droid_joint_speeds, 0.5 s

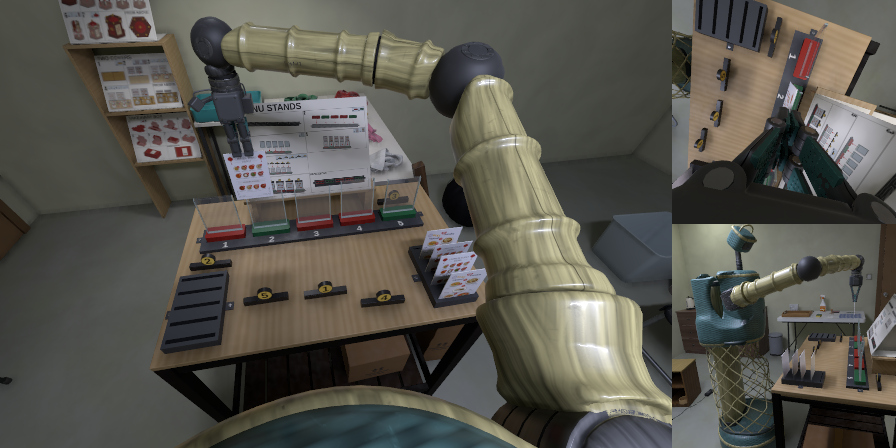R joints 108 24 83 83 107 93 -23, 818 -11 312, -2 0 -100, 99 -16 -1, 1. Torso joints 686. Base. Head -19 44. Camera 128 -27 672, 68 -23 -69, -32 -95 0

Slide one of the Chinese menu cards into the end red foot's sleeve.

[-0.01, -0.41, 0.02, -0.50, 0.02, 0.04, -0.07, 1.00, -0.002, 0.000, 0.000, 0.000, 0.00, 0.00]
